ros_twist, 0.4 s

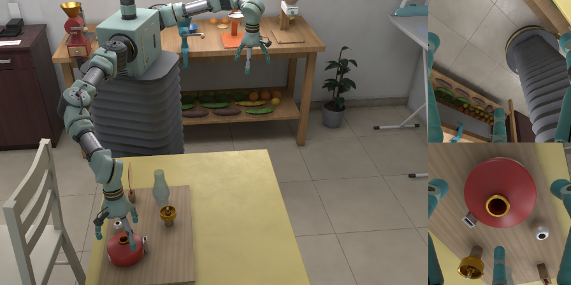R 288 -781 101, 8 -9 -99, -77 63 -11, 129, tips 0 -73 147, 63 36 147, -63 36 147. L 537 83 336, 0 0 -100, 0 -100 0, 142, tips 0 82 147, 71 -41 147, -71 -41 147. Base. Camera 822 -1618 1107, -21 79 -57, 97 25 -1

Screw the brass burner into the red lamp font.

right_twist: {linear: {x: 0.033, y: 0.056, z: 0.017}, angular: {x: 0.01, y: 0.08, z: 0.54}}
right_gripper: {position: 0.106}
right_thumb: {thumb_x: 0.000, thumb_y: 0.030, thumb_z: -0.002}
right_index: {index_x: -0.025, index_y: -0.015, index_z: 0.000}
right_middle: {middle_x: 0.026, middle_y: -0.016, middle_z: 0.000}
left_twist: {linear: {x: 0.000, y: 0.000, z: 0.000}, angular: {x: 0.00, y: 0.00, z: 0.00}}
left_gripper: {position: 0.142}
left_thumb: {thumb_x: 0.000, thumb_y: 0.000, thumb_z: 0.000}
left_index: {index_x: 0.000, index_y: 0.000, index_z: 0.000}
left_middle: {middle_x: 0.000, middle_y: 0.000, middle_z: 0.000}
cmd_vel: {linear: {x: 0.000, y: 0.000}, angular: {z: 0.000}}
